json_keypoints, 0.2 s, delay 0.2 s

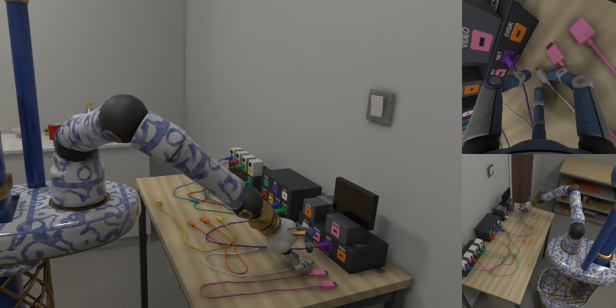R 584 -340 35, 70 5 -71, -71 -6 -70, 31, tips 0 -24 146, 21 12 146, -20 12 146. Base. Camera 59 -1050 547, 38 88 -27, 92 -39 4
{"arm": {"points": [500.1, -345.2, 120.3, 602.2, -338.1, 52.7, 566.0, -341.2, 16.9], "thumb": [0.0, -23.5, 146.3], "index": [20.8, 11.8, 146.3], "middle": [-20.1, 11.5, 146.4]}, "base": [0.0, 0.0, 0.000]}

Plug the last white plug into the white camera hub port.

{"arm": {"points": [508.8, -345.6, 103.0, 610.9, -337.6, 35.4, 574.7, -341.0, -0.4], "thumb": [0.0, -23.4, 146.5], "index": [20.8, 12.0, 146.3], "middle": [-20.3, 10.9, 146.3]}, "base": [0.1, 0.0, 0.000]}
